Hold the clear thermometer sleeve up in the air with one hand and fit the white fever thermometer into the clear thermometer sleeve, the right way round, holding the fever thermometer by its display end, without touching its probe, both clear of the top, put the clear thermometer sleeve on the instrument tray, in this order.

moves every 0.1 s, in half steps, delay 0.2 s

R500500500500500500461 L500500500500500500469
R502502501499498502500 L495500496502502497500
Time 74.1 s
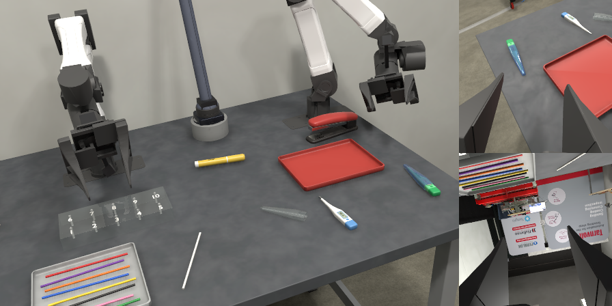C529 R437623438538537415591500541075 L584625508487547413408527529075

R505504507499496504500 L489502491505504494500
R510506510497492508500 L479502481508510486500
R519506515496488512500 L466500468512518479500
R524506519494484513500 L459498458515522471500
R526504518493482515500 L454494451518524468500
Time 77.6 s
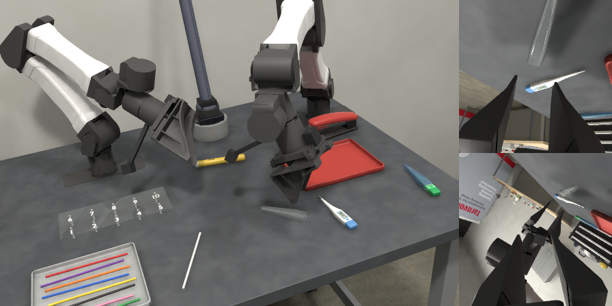C529 R475623461578532446519570569036 L524639447538590479548501588044

L498504499
L500514500503502500500
L501528498
L500542500503502502500
L502554501505502504500
L504556501
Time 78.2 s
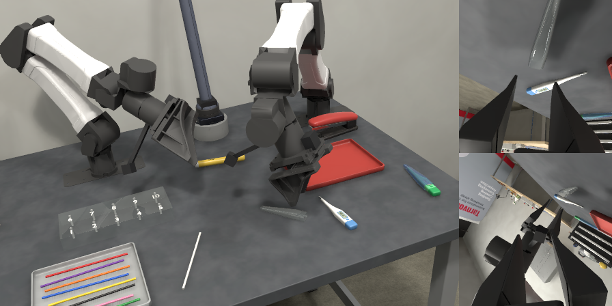C529 R475623462578532446519570569036 L524642446538590479549500587044

L508550499503500502500
L508536499
L506526499
hold
hold
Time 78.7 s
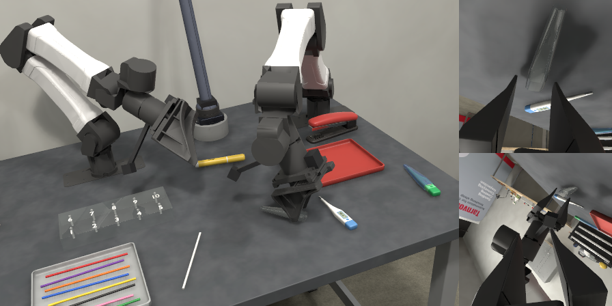C529 R475623462578532446519570569036 L525651446536591480549500587044

hold
L503510502503502500460
L503510502503502500460
L500510503503500500460
L502508504503500500478
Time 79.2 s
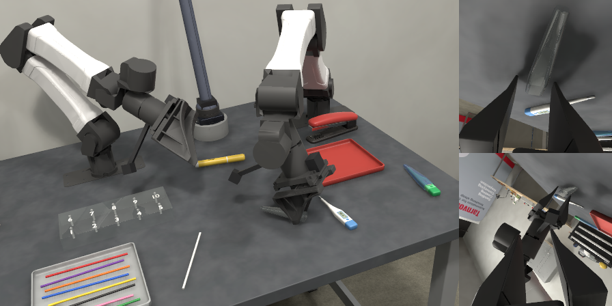C529 R475623462578532446519570569036 L525651445536591479549500587022

hold
hold
L502510504
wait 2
R506504505495496503500 L502496504
R513506510492492504500 L501482506502502501500
R523506516483484505500 L503464510502506501500
R531502522478480505500 L498444516499512504500
R539500528474474507500 L497428523495518506500
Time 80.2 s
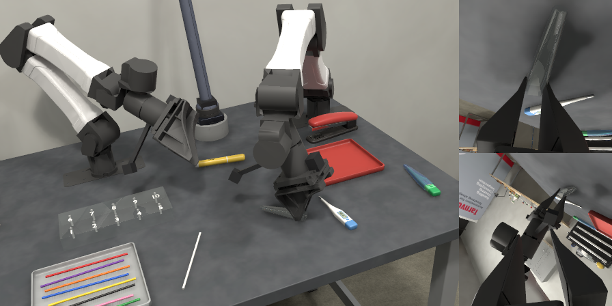C529 R477624463580531449515573567036 L525650447536591480550499586021

R545500533471470508500 L495420529490526510500
R545500533470468509500 L494428536490532510500
R547500534470468509500 L493438541491536511500
R548496536468468508500 L493452545493536512500
R550494534469468506500 L492460549494536511500
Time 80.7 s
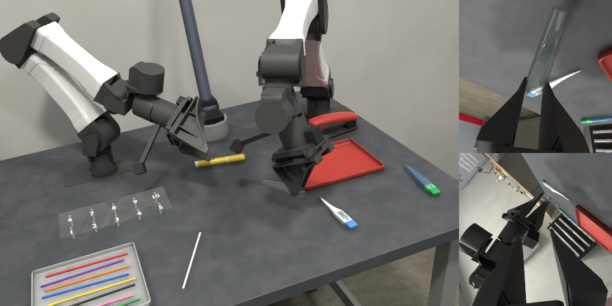C529 R485624469587527459499584554036 L524636452527592471563506577021

R552494534469468506500 L493466551494536511500
R552494534469468506500 L497470549491536511500
R555492533468470505500 L493476548491536511500
R555490533468470505500 L493480548491536511500
R557494535469470506500 L496486548493536509500
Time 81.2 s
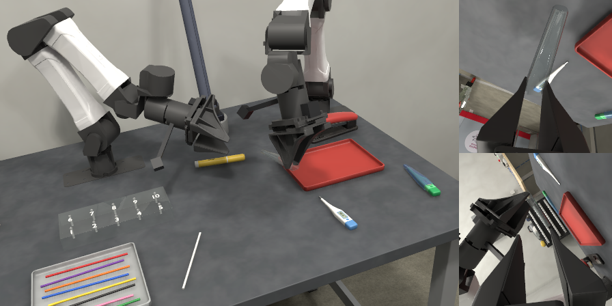C529 R495623476594524474485594532036 L523629462510592461580515558021

R560496534469468506500 L496490548494536511500
R560500534469470506500 L496494548494534511500
R558502530472472506500 L495496545494532511500
R547500524478478505500 L494498536494526508500
R536498518483484502500 L497498526495520506500
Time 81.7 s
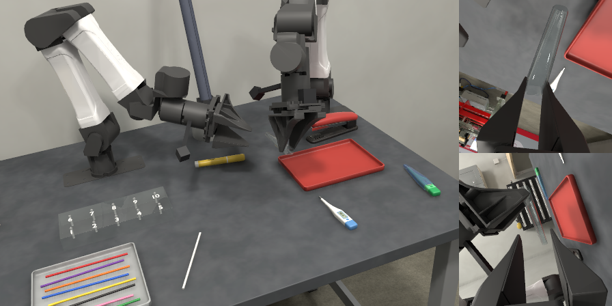C529 R507622483596525489476597506036 L521626472493590457591524534021

R523496513490490500500 L499500514
R512500507
hold
hold
R509498502498498499500
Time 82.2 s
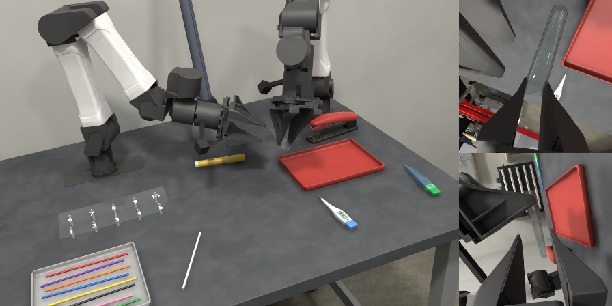C529 R512623485596526495474596495036 L521627476486589456593527524021

R514502501497500500500
R524506501
R532506498496502499500
R538508497
R537508498
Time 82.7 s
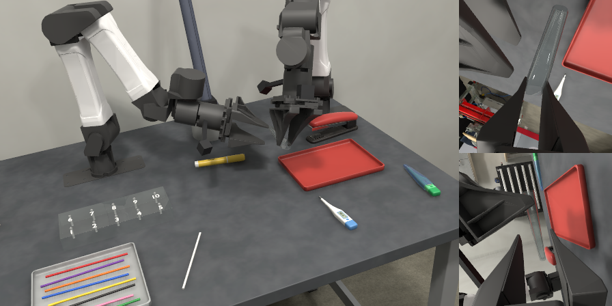C529 R515624485596527495473596493036 L521627476486589456593527524021

R534508499
R531506499
R526504500
R518502499
hold
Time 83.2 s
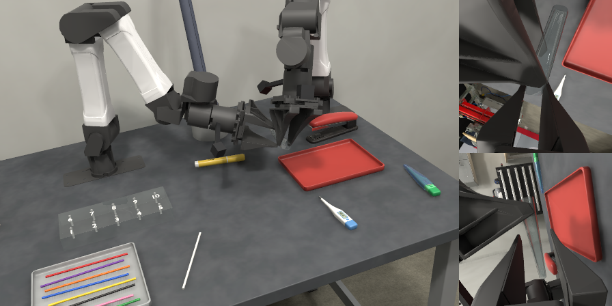C529 R522626485596526494473596493036 L521627476486589456593527524021

hold
hold
R504498501500500500464
hold
hold
